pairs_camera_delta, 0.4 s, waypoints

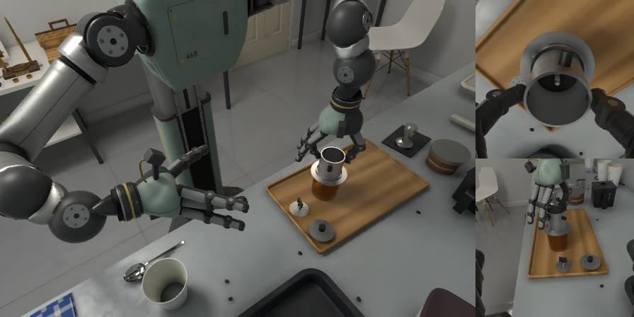R -36 30 535, 86 -24 45, 50 60 -63, 126, tips 0 -76 145, 23 103 129, 0 74 147, -23 103 129. L 233 -8 716, 5 71 70, 96 15 -22, 52, tips 0 38 145, 23 -78 145, 0 -31 146, -23 -77 145. Base. Camera 661, -5 -71 -71

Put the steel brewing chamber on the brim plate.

R: position x=+0 y=+0 z=+0 thumb thumb_x=+0 thumb_y=+0 thumb_z=+0 index index_x=+0 index_y=+0 index_z=+0 middle middle_x=+0 middle_y=+0 middle_z=+0 ring ring_x=+0 ring_y=+0 ring_z=+0 | L: position x=+0 y=+3 z=+4 grip=-22 thumb thumb_x=+0 thumb_y=-6 thumb_z=-1 index index_x=+0 index_y=+0 index_z=+0 middle middle_x=+0 middle_y=+9 middle_z=-2 ring ring_x=+0 ring_y=+0 ring_z=+0 | base forward=+0 left=+0 turn_left=+0.0
